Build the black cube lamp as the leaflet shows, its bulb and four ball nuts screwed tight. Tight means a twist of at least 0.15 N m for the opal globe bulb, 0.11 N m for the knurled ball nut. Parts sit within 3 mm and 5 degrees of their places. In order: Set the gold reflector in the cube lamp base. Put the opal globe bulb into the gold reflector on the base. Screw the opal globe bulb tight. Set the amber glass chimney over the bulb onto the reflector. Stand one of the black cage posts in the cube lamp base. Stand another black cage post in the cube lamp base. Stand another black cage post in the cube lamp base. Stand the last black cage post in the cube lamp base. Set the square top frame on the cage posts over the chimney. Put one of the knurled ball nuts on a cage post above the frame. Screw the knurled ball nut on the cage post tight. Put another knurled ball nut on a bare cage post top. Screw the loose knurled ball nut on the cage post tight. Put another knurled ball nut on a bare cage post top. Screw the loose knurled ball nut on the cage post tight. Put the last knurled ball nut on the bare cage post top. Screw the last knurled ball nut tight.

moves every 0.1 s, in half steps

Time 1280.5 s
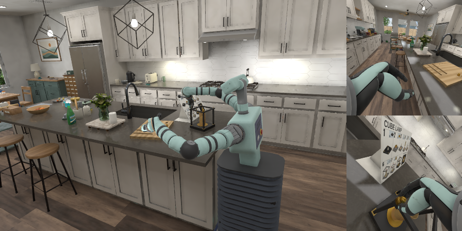C517 R533643747500600500552500586011t507528603i520551604m505551604e594602710 L454630588521564574596500473013t513479604i513442606m506463562e513620493

R504496500500502500500
Rt512519493
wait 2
Rt509514495i499494498m500494497
Rt503505499i500498499m500498499
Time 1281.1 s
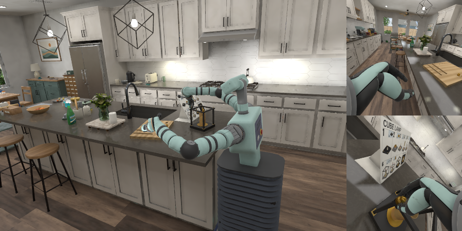C517 R533642747500600500552499585011t509528604i520551605m505551604e594602710 L454630588521564574596500473013t513479604i513442606m506463562e513620493

Rt499500500i500501500m500501500
Rt499499500
Rt500499499i499502500m500502500
Rt501499499i500503500m500503500
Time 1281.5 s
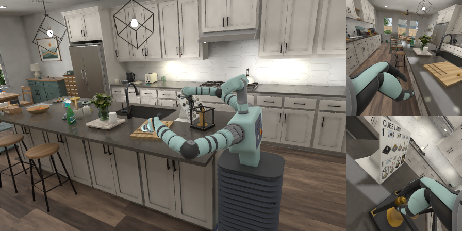C517 R533642747500600500553499585016t507525604i520553605m505553604e594602710 L454630589521564574596500473013t513479604i513442606m506463562e513620493

Rt502495500i500506500m500505500
Rt504494501
Rt505495501i500502501m501504501
Rt504498501i500501501
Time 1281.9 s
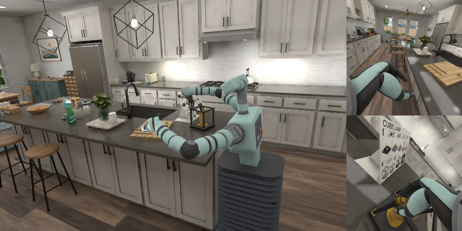C517 R533642748500600500553499585026t511520604i520558605m505558605e594602710 L454630589521564574596500473013t513479604i513442606m506463562e513620493

hold
hold
R504478498 L501496482496498500500
R504458498 L500496460492496500500
R504442498 L499496440488492501500
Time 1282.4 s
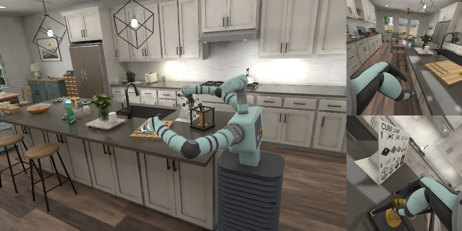C517 R533638748500600500553500585027t513519605i520559606m506558605e594600709 L453630585520566572597499474013t513479604i513442606m506463562e515618491

R504428498e485464477 L497494424484490501500
R514418497e493448474 L496494410480490499500
R528418497e511446478 L494494402478488499500
R558458499e552456502 L495494400478488501500
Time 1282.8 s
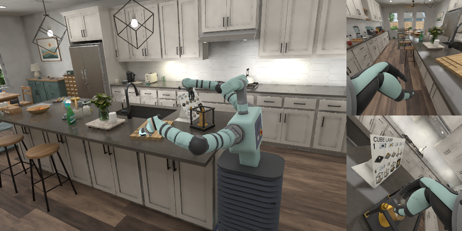C517 R535622747500600500553500585027t513519605i520559606m506558605e594590705 L451630565514576564598497483013t513479604i513442606m506463562e524609485

R588506498e591470522 L497496400476488501500
R596532500e599488526 L496494402476488501500
R590538500 L496494402476488501500
R570532499 L495496400478488499500
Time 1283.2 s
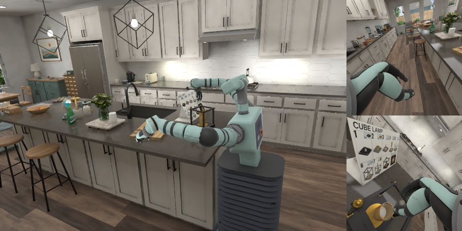C517 R554626747500600501552499585027t513519605i520559606m506558605e615586710 L450630543508586551600495493013t513479604i513442606m506463562e534598482

R552522496 L493498400478488499500
R528510497 L491500399476488501500
R510502498 L493500398476486501500
L493500398476486499500
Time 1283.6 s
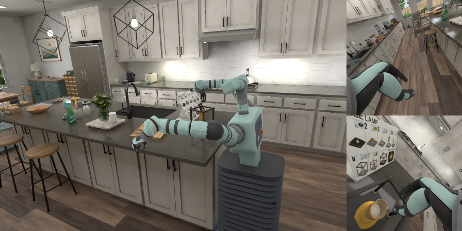C517 R561630747500600501552499585027t513519605i520559606m506558605e622587712 L447630520504593537600495503013t513479604i513442606m506463562e540592482

L493500400476488499500
L494500402476488501500
L494502402478488501500
L495502400478486501500
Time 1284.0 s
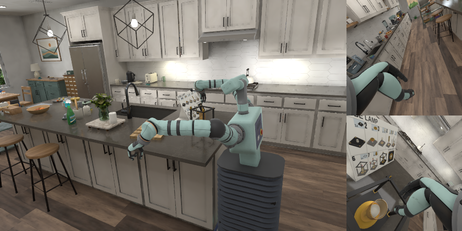C517 R561630747500600500553500585027t513519605i520559606m506558605e622587712 L445631498501598522599496513013t513479604i513442606m506463562e541590482

L493502400476486501500
L492502406478488501500
L494502416480490501500
L495500432482490499500
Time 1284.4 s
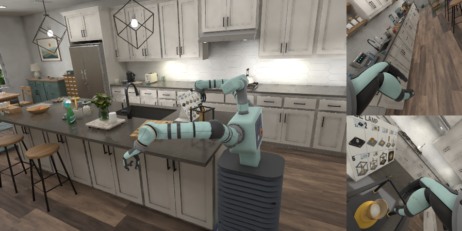C517 R561630746500600500553500585027t513519605i520559606m506558605e622587712 L444632477500600506598499522013t513479604i513442606m506463562e540592482

L498500450486492499500
L499500472
hold
hold
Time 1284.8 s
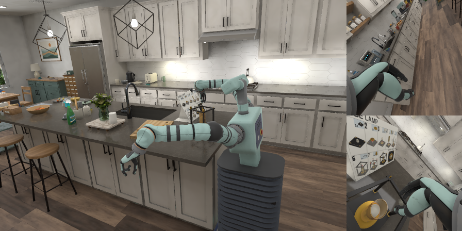C517 R561630746500600500553500585027t513519605i520559606m506558605e622587712 L443632469500600501597500525013t513479604i513442606m506463562e539593482

hold
hold
hold
L504496504
hold
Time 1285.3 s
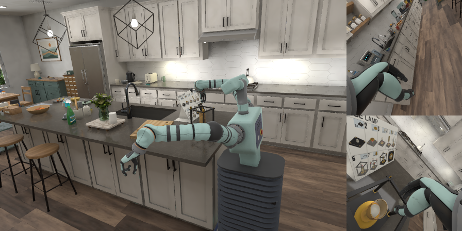C517 R561630746500600500553499585027t513519605i520559606m506558605e622587712 L443632470500600500597500525013t513479604i513442606m506463562e539593482

hold
hold
B498499497
B493495487
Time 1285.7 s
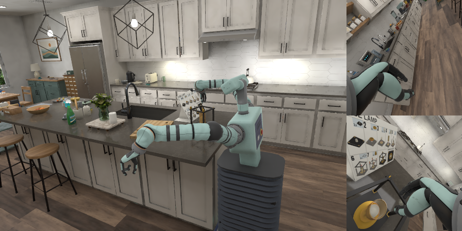C517 R562630747501600500553499585027t513519605i520559606m506558605e623587711 L442633471500600500597500525013t513479604i513442606m506463562e539593482

B486490473
B479486460
L516486503498500502500 B472482449
B466479439
